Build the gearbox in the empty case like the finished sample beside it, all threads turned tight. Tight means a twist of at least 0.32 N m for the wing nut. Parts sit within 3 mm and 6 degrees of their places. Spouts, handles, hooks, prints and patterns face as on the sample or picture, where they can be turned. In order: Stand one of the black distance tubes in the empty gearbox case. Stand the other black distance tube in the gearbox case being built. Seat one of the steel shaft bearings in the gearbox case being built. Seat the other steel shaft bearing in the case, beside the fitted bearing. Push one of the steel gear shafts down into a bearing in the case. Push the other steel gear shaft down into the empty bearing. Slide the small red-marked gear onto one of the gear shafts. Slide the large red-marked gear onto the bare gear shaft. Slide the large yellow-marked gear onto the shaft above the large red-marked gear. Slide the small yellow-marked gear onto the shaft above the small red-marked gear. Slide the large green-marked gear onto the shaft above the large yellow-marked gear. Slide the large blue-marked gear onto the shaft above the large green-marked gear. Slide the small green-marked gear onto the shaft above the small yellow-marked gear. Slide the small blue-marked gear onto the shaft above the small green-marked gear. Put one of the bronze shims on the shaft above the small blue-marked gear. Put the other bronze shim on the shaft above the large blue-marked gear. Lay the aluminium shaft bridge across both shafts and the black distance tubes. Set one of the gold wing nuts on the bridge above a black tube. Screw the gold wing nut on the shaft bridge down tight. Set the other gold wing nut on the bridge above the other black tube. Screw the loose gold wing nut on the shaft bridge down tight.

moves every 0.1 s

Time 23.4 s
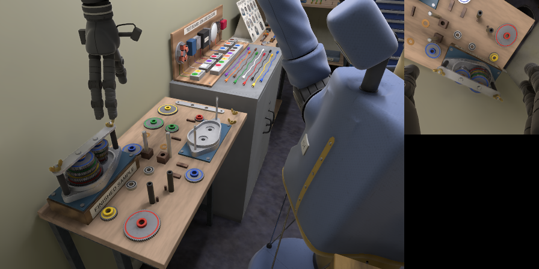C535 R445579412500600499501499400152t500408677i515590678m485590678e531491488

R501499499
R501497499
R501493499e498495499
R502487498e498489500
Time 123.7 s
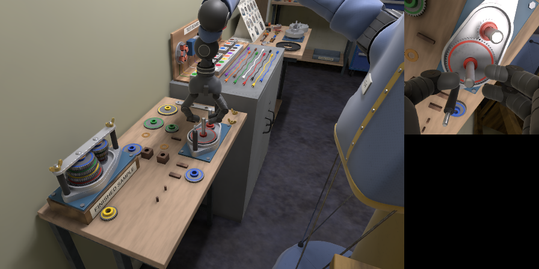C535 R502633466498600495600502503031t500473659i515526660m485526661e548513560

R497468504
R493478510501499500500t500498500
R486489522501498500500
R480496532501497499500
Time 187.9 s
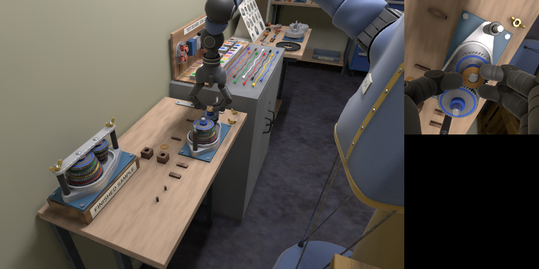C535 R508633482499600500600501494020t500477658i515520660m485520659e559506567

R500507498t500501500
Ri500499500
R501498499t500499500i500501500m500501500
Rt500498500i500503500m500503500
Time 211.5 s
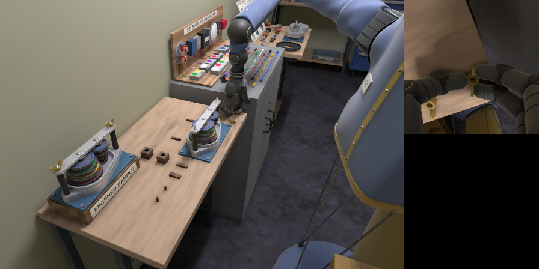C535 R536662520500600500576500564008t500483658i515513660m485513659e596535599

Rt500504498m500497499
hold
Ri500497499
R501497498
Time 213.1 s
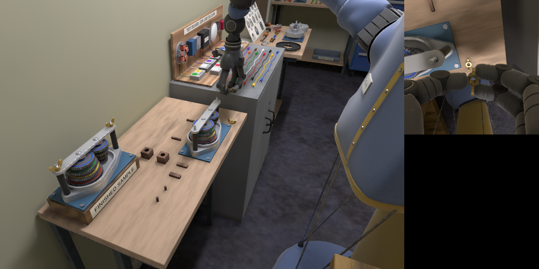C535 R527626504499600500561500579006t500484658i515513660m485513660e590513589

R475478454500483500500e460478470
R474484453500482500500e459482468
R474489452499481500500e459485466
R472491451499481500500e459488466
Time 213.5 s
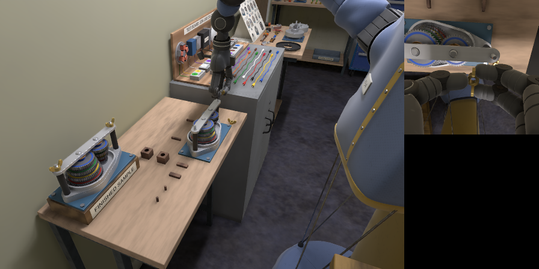C535 R516620485500600501537499593006t500484658i515513660m485513660e571503574

R473494451499481500500e460491464
R473498449499481501500e461494463
R473501450499482501500e462496462
R473503451499482501500e464499462
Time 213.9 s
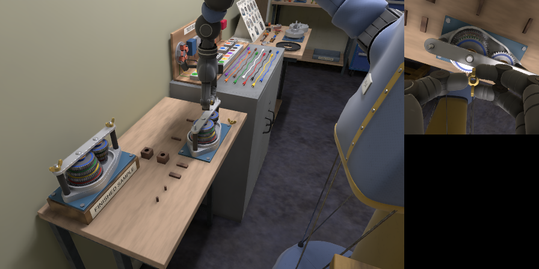C535 R503620464500600500510500599006t500484658i515513660m485513660e553499556

R475506454499483501500e466502463
R480510461500486501500
R484511470499489501500
R491511483499493501500
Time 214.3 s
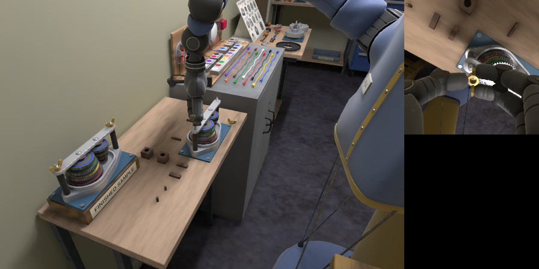C535 R495624450500600500492500600006t500484658i515513660m485513660e539500541

R497509494
R501505499
R502501499500500500500
R501499499
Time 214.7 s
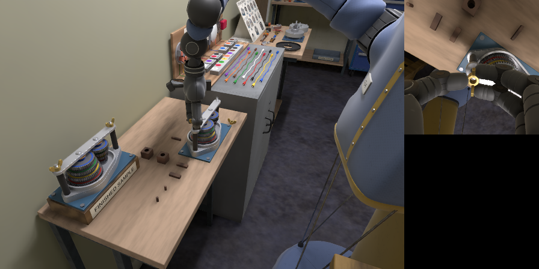C535 R494626448500600500489500599006t500484658i515513660m485513660e537502539

hold
hold
R501499499499500500500
R501500499498500500500
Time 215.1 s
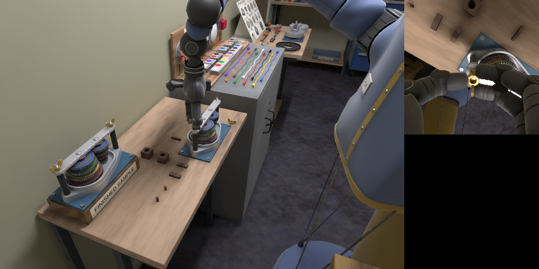C535 R494626448500600499489501599006t500484658i515513660m485513660e538502540

R501501500497500501500
R500503500496501501500
R500506499
R500508499
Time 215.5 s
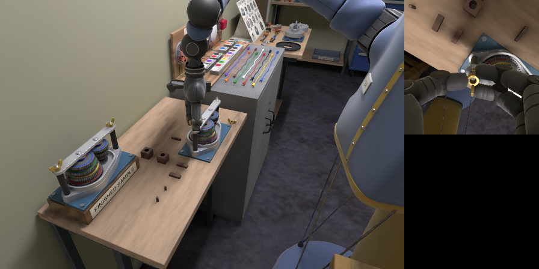C535 R494629448499600495490505599006t500484658i515513660m485513660e539505544

R501508498
R501506498
R501503499
hold
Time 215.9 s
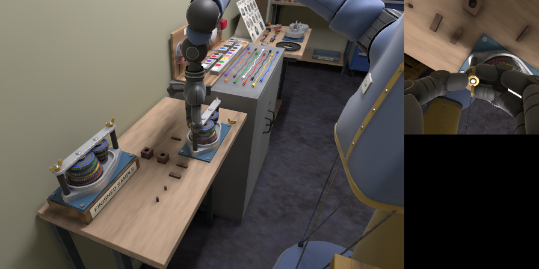C535 R494631448499600495490505599006t500484658i515513660m485513660e538507544

hold
Rt500503499i500497498m500497499
Rt500501500i500499500m500499500
Rt500499500i500501500m500501500
Rt500498500i500502500m500502500
Rt500497500i500503500m500504500
Rt500496500i500505500m500505500
Rt500488501i500513500m500512500
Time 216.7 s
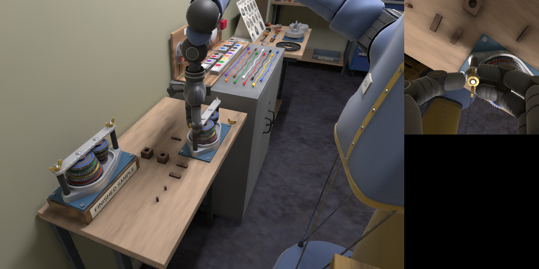C535 R494632448499600495490505599016t500479658i515517660m485518660e538507544

Rt500482502i500520502m500519502
Rt500482508i500521509m500520509
Ri500514508
Rm500508506
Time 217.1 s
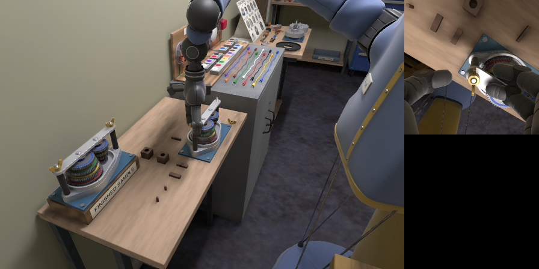C535 R494631448499600495490505599054t500460666i515539668m485532665e538506544

Rm500511507
Ri500501501m500513507
Rm500515507
Rm500517507
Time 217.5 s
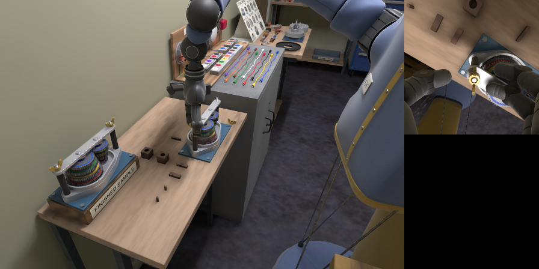C535 R494630448499600495490505599055t500459667i515541669m485533667e537506543

Rm500518506
R501503501m500519506
R501500505501499500500m500520506
R500495510502499500500t500499501m500521505
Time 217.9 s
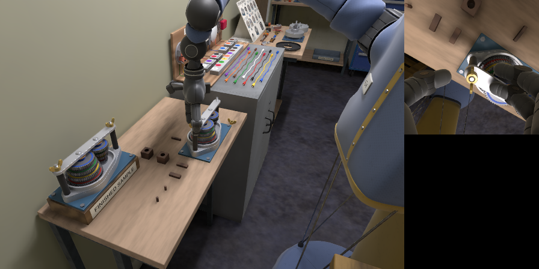C535 R494629450500600497490503599059t500459667i515541669m485542670e538505543

R500491513502500500500m500518504
R499489512502500500500m500510501e508491503
R492491510m500493498
R485496509501500500500m500487497
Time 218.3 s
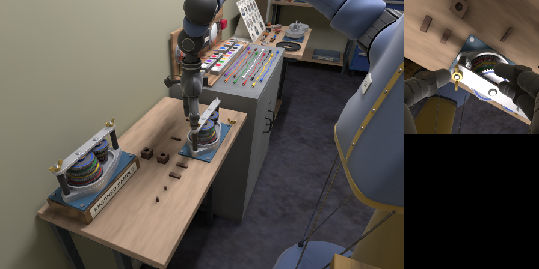C535 R491626455500600499490501599065t500458668i515541669m485550672e540502543

R486499514m500488497
R493499519m500493498
R503499521
R513499518t500503499
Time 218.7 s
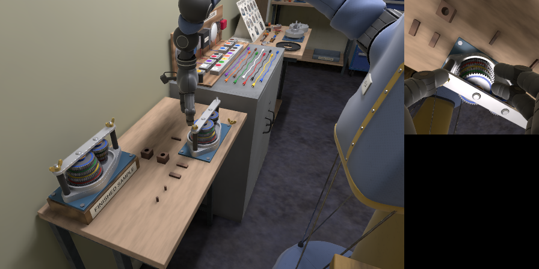C535 R489626463500600499490501599063t500455668i515541669m485541669e543503548

R520499509t500504499
R524499499t500504499
R521499487e500497498
R514499480
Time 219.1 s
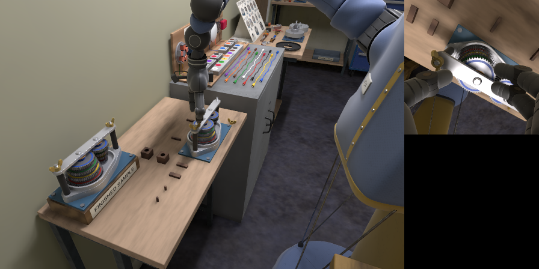C535 R497626462500600499490501600057t500462666i515541669m485541669e546502551

R503500476
R493500477t500496501
R484500484t500495501
R480500493t500494502
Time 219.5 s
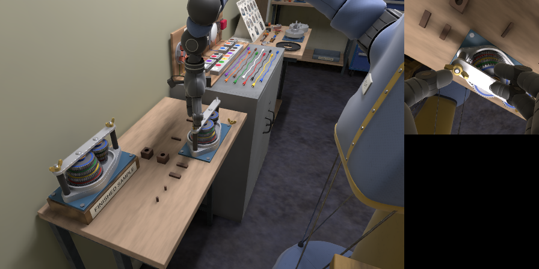C535 R494626454500600500490500599058t500460667i515541669m485541669e541502544

R480499505t500494502
R484499514t500496501
R493500520
R503500521t500502500e512500516
